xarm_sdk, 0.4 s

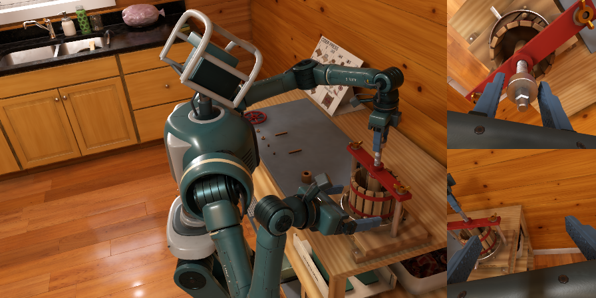R 353 -330 439, 87 39 -31, 41 -91 0, 110. L 534 43 334, 0 0 -100, 62 79 0, 44. Base. Camera 131 -982 1047, -6 83 -55, 99 0 -10
right.set_servo_cartesian([352.8, -329.8, 438.6, 179.6, -71.7, 24.7])
right.set_gripper_position(850)
left.set_servo_cartesian([534.1, 42.7, 334.1, 180.0, 0.1, 142.0])
left.set_gripper_position(340)
base.move(0.0, 0.0, 0.0)

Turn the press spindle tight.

right.set_servo_cartesian([352.9, -329.9, 438.5, 179.6, -71.7, 24.7])
left.set_servo_cartesian([534.3, 42.8, 334.2, 179.9, -0.2, 172.8])
